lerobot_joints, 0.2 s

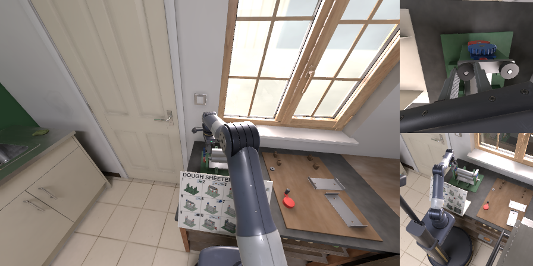R joints -17 55 50 0 75 -90, 632 174 204, -1 0 -100, 96 29 -1, 29. Torso joints 559. Base. Camera 27 163 798, 78 8 -61, 10 -99 0
{"j1.pos": -16.9, "j2.pos": 55.3, "j3.pos": 50.3, "j4.pos": 0.1, "j5.pos": 74.7, "j6.pos": -89.9, "grip.pos": 26, "t1.pos": 559.4, "forward.pos": 0.0, "left.pos": 0.0, "turn_left.pos": 0.0}

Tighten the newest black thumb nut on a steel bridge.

{"j1.pos": -16.9, "j2.pos": 55.6, "j3.pos": 49.9, "j4.pos": 0.2, "j5.pos": 74.8, "j6.pos": -62.3, "grip.pos": 20, "t1.pos": 559.4, "forward.pos": 0.0, "left.pos": 0.0, "turn_left.pos": 0.0}
